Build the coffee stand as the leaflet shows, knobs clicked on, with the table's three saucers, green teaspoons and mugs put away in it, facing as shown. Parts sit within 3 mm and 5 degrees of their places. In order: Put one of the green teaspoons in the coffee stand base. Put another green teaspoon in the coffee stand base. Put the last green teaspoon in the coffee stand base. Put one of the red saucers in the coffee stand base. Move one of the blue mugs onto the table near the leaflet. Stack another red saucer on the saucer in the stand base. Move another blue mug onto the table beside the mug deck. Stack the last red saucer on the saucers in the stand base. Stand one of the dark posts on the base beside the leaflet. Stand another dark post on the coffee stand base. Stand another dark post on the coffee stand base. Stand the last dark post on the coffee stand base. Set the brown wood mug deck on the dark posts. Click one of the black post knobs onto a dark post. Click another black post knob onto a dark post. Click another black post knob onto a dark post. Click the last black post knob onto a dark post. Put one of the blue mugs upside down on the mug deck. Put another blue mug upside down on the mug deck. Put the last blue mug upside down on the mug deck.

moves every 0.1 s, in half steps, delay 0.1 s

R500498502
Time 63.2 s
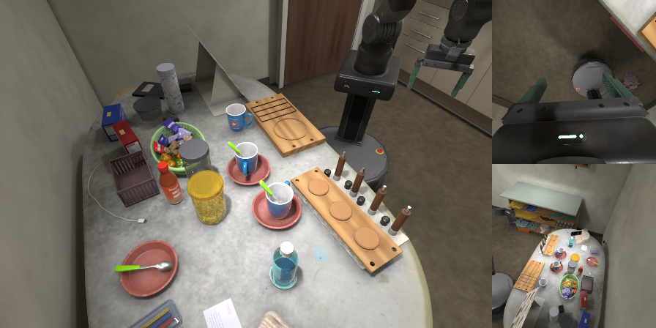C547 R639622435500600500410500544110e644516514

B501503497
B505509488
R500500500 B510518477
B515527465
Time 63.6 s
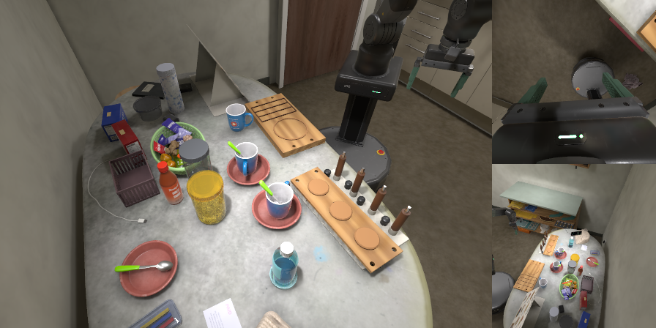C547 R637622432500600500412500547110e645516511

B520536455
B525542446
B528547439
B531552433
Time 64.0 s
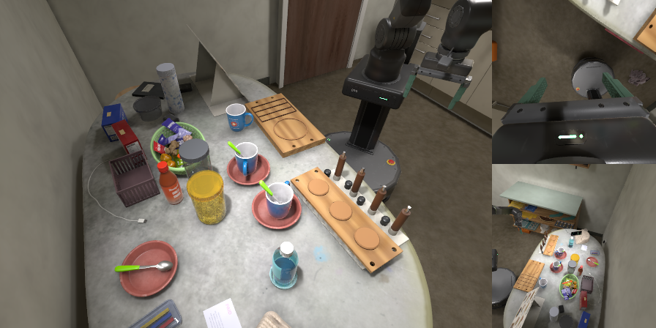C547 R627622417500600500420500561110e648516494

B533555428
B534556426
B534556426
B534555428
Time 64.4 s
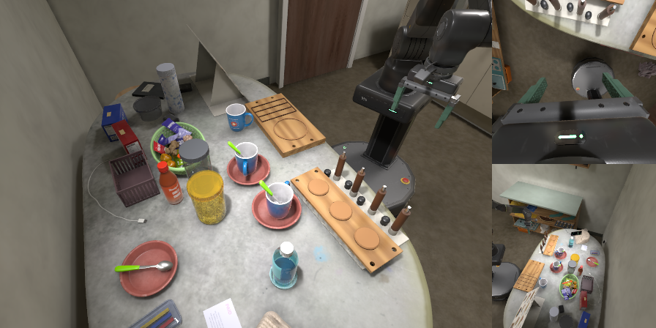C547 R610622400500600500436500577110e647516470

B532552432
B529548437
B525543444
B521537452
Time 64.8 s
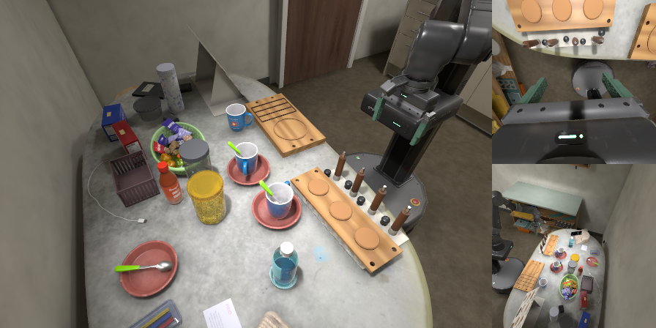C547 R591623388500600500452500588110e641516450

B516529462
B511521473
B507512485
hold
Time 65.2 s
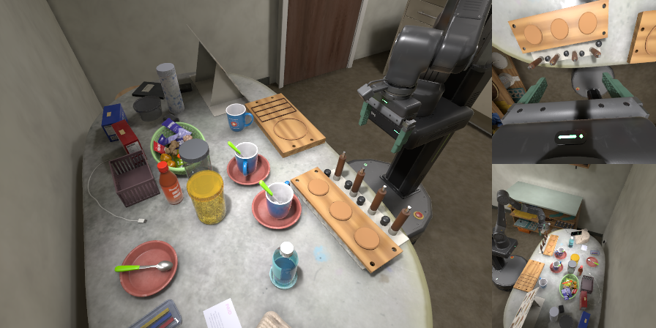C547 R582622384500600500460500592110e638516442

hold
hold
hold
hold
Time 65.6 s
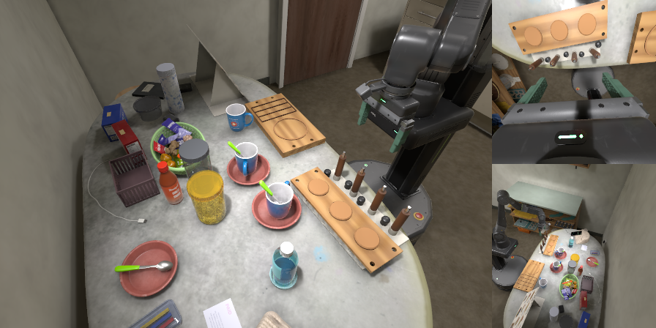C547 R582622385500600500460500592110e637516442

hold
R481502510500502502500
R455508518498504506500
R426514528499506510500
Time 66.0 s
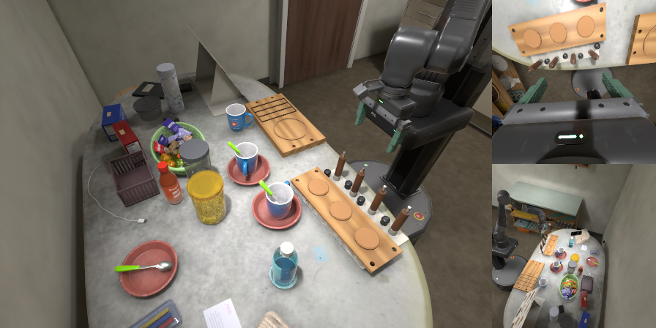C547 R578623386498600500462500592110e636517441

R405518538497508512460
R393522541497508512460
R387522543497510514460
R385522543497510516500
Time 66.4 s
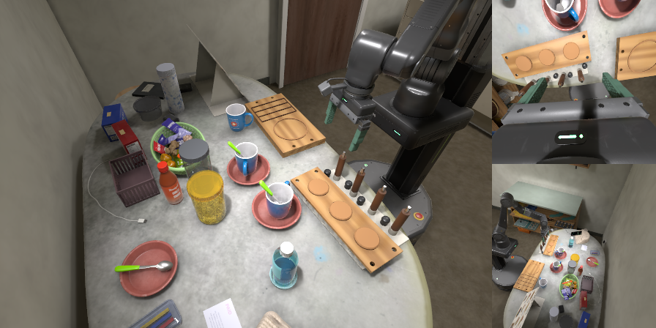C547 R555628394489599498468498595089e625520439

R385522543497510516460
R385522543495510516466
R385522543495510516500
R385520543495508514500
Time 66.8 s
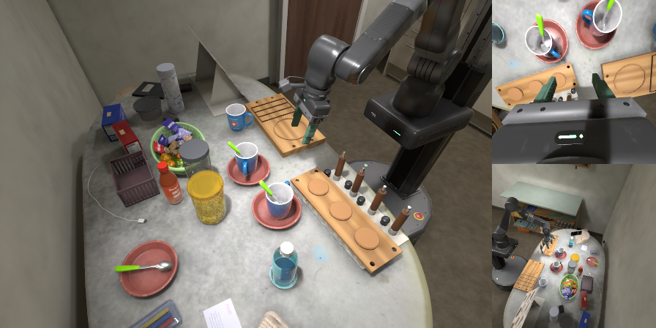C547 R529633404478597497475498597070e612526438

R385520543495508514500
R387522543495510516500
R387524541495510516500
R393528537495508514500
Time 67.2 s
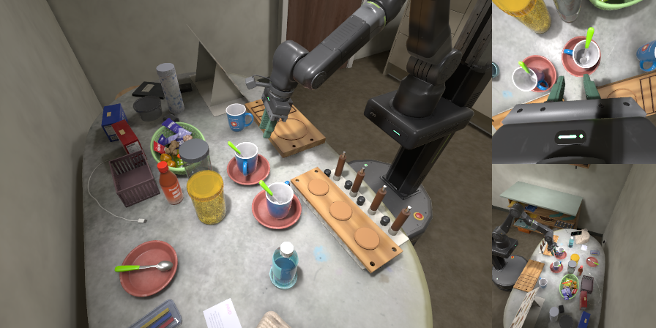C547 R503639413468594495482499598036e597534439

R404532532495508512500
R433532521
R463530509498502506500
R484516501
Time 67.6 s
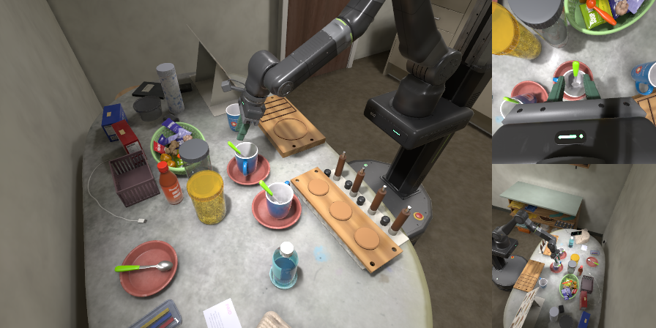C547 R488646418462592494486500599036e586543439

hold
R502498500
hold
hold
hold
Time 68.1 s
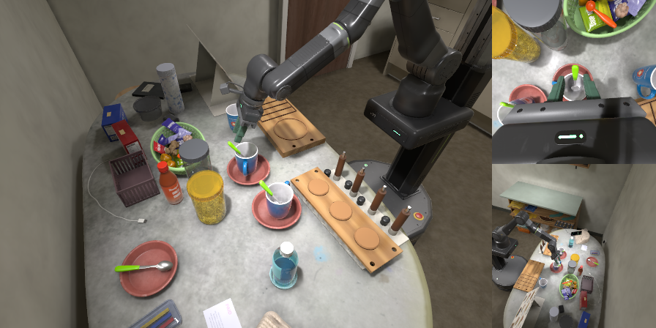C547 R487647418461592494486500599036e586543439

hold
R502496502
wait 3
R502510500500510498500
R498522502498520498500
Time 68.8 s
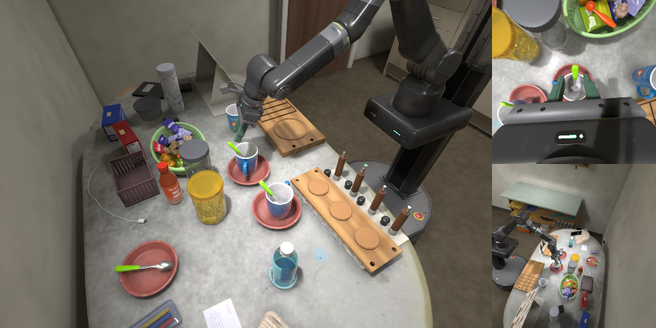C547 R487647418461592495487500599036e586544439

R490538501498516500500
R484544501500508500500
R486540501
R490526501
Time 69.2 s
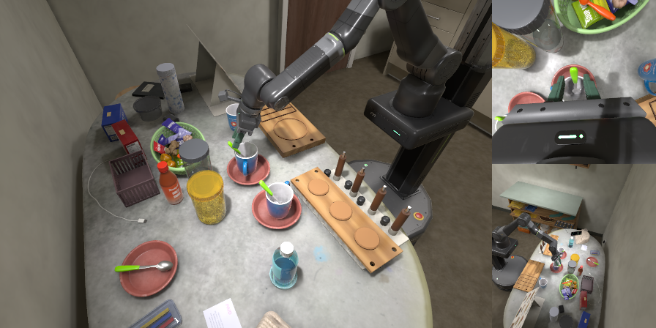C547 R484656418462592498497501600036e581550436

R496512500
hold
hold
R502498500500500500496
hold
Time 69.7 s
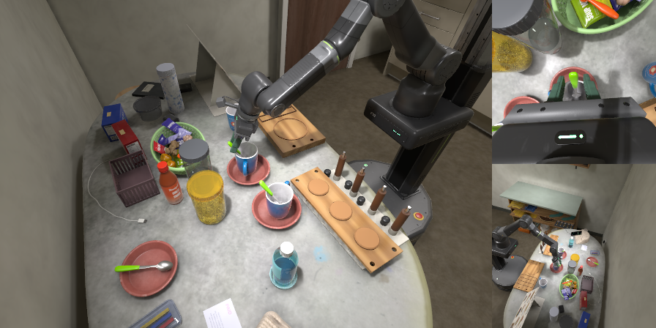C547 R483658418462592498497501600036e580551436

hold
R502500500500500502496
hold
R502498502500500500496
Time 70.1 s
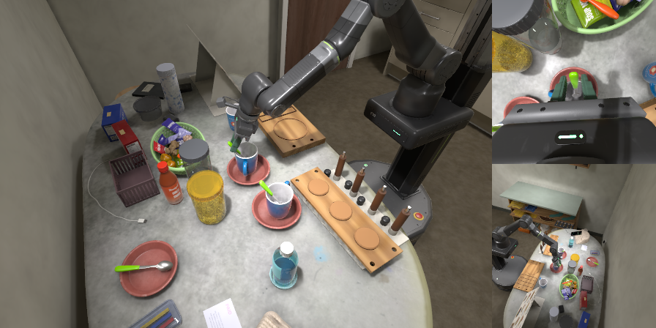C547 R483658418461592498497501600027e580551436

hold
R502498502500500500496
R502498500
R502498500500500500496
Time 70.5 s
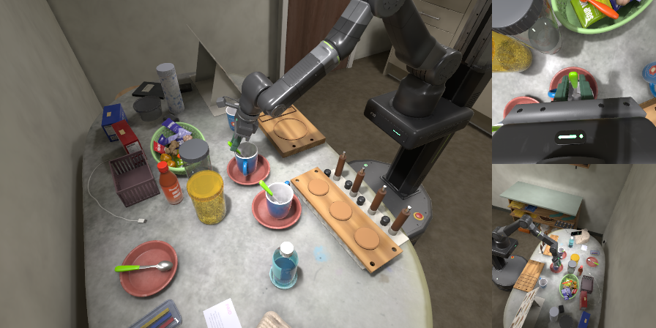C547 R483658418462592498497501600019e580551436

hold
R502498500498500500496
hold
R502498502500500500496
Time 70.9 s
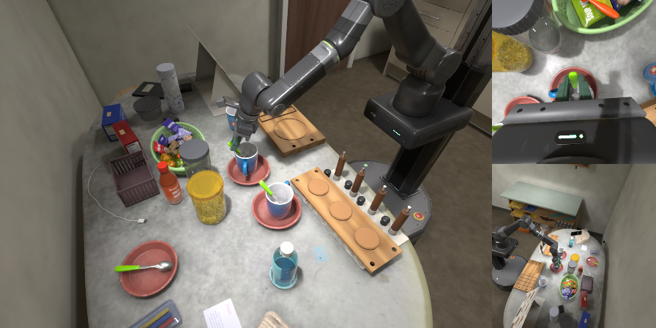C547 R483658418462592498497501600016e580551436

hold
R502498500500500500505
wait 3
R500480502
R496458502
R494434500
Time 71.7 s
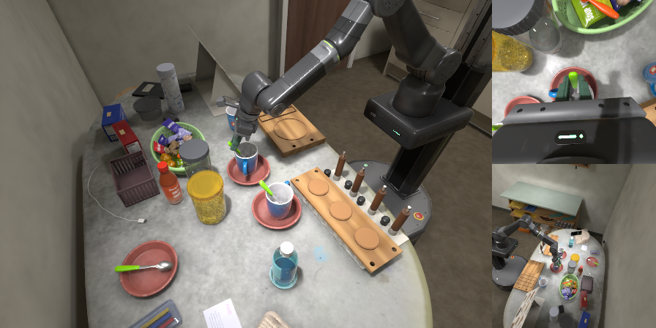C547 R483656418462592498497501600015e581550437

R492416503500502500500
R501410516494514500500
R514416531486528501500
R532444548478542500500
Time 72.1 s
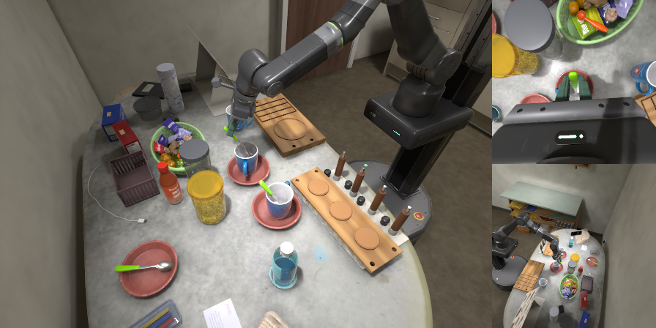C547 R483638420461592497505505600015e587541441

R541474559472552500500
R545492563472556500500
R547498562472556498500
R549498562470556498500
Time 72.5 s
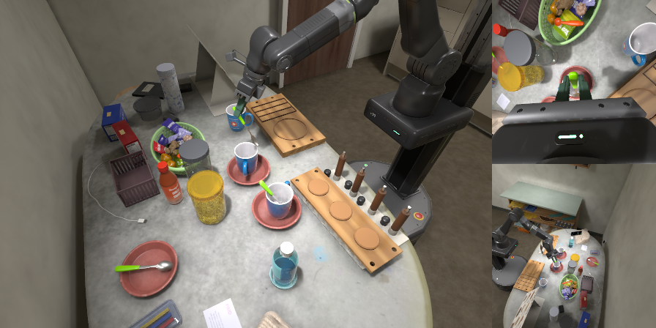C547 R491633433459591494542525587015e595532450

R549498562470556498500
R549498562470556498500
R549498562470554496500
R547498562470554496500
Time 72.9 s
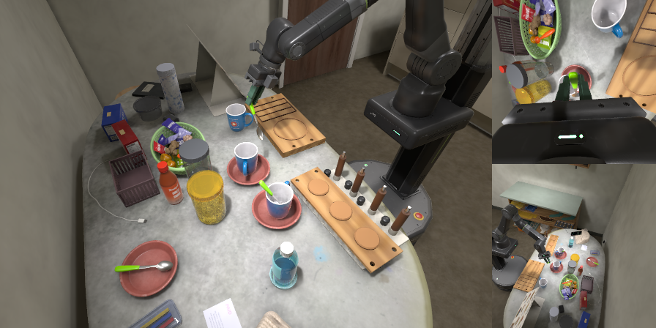C547 R502633447457590490574541553015e603525458

R547498562470554496500
R549500560467554495500
R549502560467554495500
R547506562467554495500
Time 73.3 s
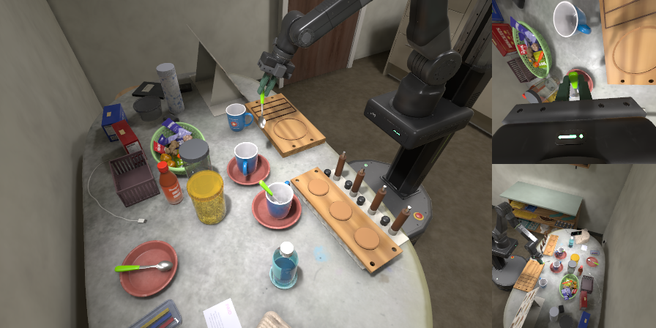C547 R512633461455588486588546507015e611521465

R549512562467554493500
R549520562467554493500
R549530560467554493500
R547546560467552493500
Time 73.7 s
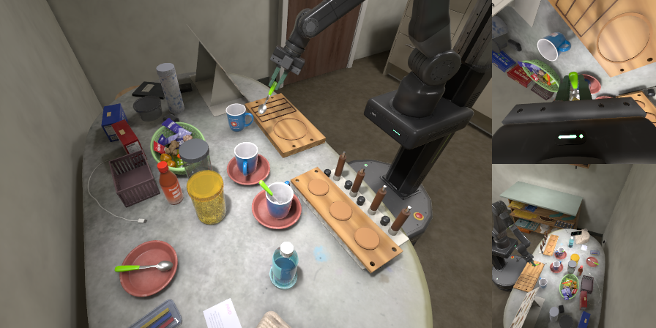C547 R523637474453587483583537459015e614519472

R547562560467552491500
R547580560467550491500
R547592558467548491500
R542592553471544492500
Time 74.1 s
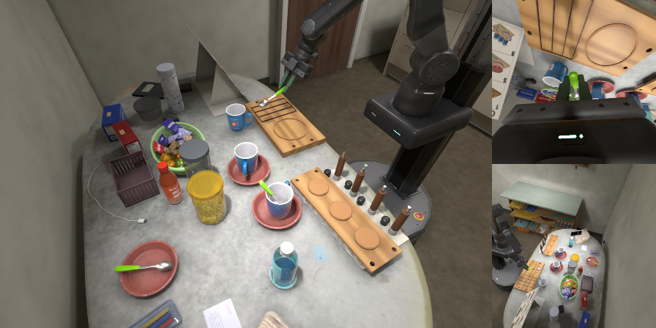C547 R533652488451585480561517423015e605524482

R534584543477536494500
R524568526484524495500
R513548511492512497500
R506524504498504498500
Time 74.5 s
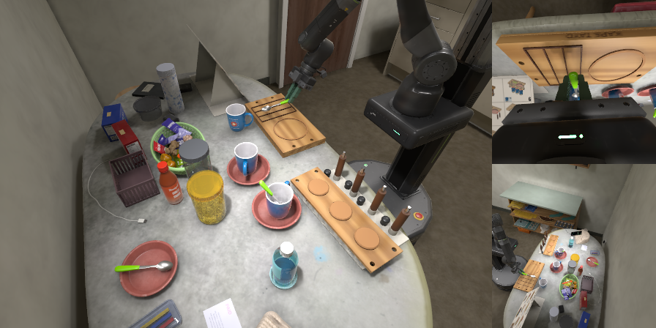C547 R539670496450584478541501409015e595532493

hold
hold
hold
R500514498498500502500
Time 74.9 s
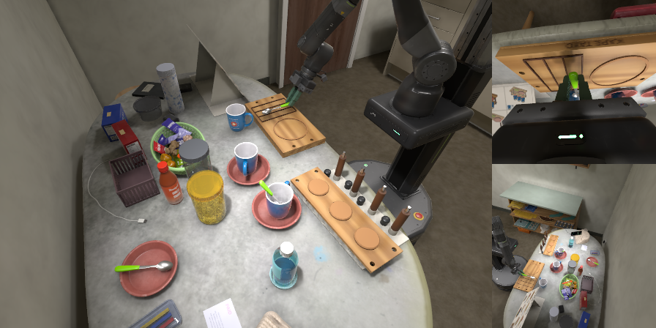C547 R540671496450584478541500409015e594533494

R500530498
R500528500
R502520500500500500510
R502510498500500500504
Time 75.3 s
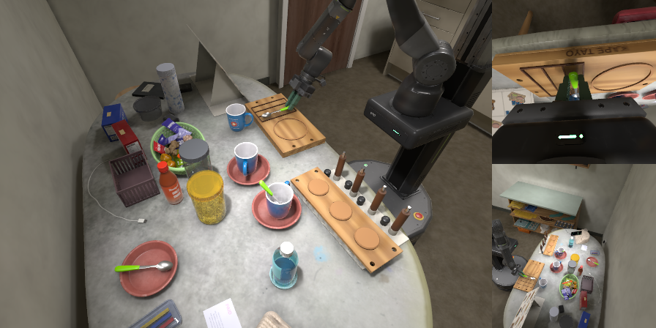C547 R539677497450584478540500409015e590537497

hold
hold
hold
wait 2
R510480497
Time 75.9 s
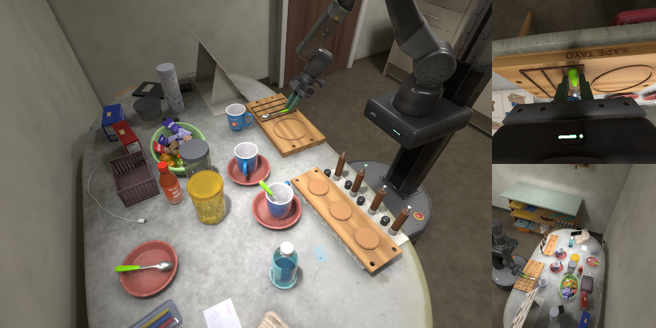C547 R539678496450584478540500409019e590537497

R515460491500496500500
R509456461504480500500
R498464430508460501500
R492474418510448501500
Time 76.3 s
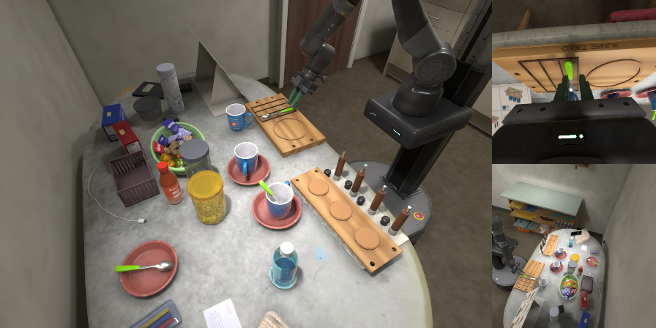C547 R541670491452584474550502414019e595531489

R490478419512440501500
R489478413512438503500
R488476405514438503500
R486476401516438503500
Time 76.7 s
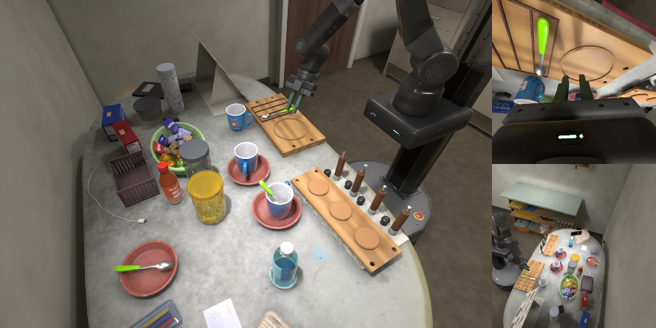C547 R538665472466586463583510445019e596529477

R486476401516438505516
R486476401518438505500
R484476401519438507500
R484476401521440506500
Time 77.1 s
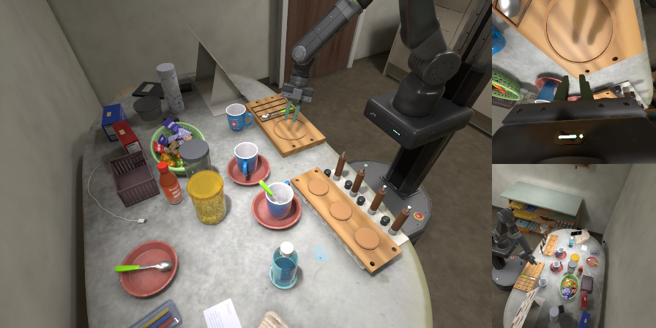C547 R534660449481591463598517492035e597529463

R484476401523442508500
R482474397523442510500
R480472395525442512500
R478472395527444514500
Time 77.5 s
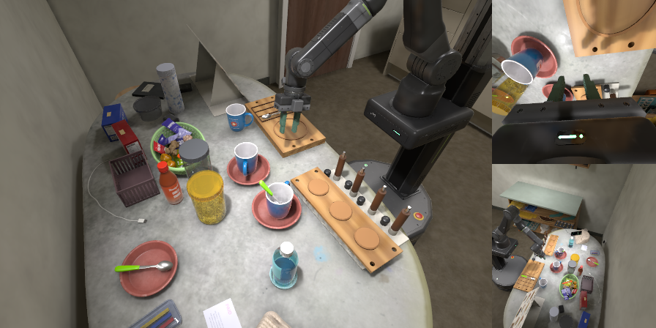C547 R530655427490596474590520539035e599530448

R477472391529446514500
R475472388531446518500
R471470386532448522500
R471470388532454524500
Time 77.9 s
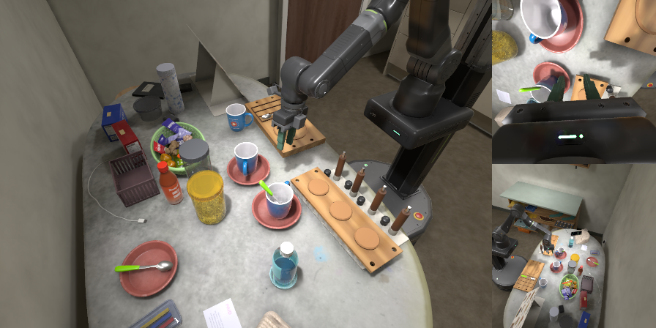C547 R524649402486599493562515577035e601535432

R469470392530458524500
R470476402528462526500
R471488418526468524500
R473506444515482515500
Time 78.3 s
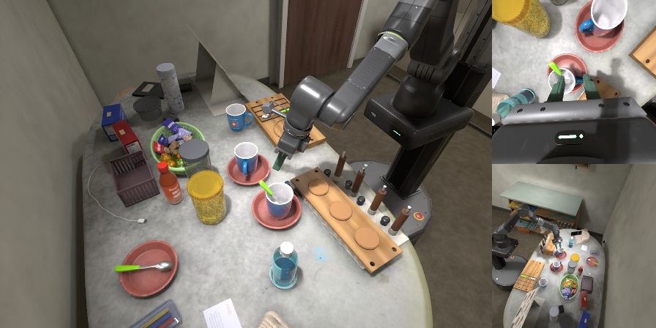C547 R517643379468594508533503594035e602543417

R478520472504494506500
R487516491
hold
hold
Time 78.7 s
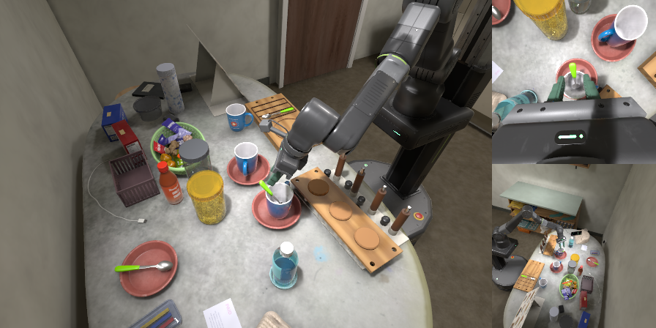C547 R513646373463592511528500596035e600548413

hold
hold
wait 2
R500498504
hold
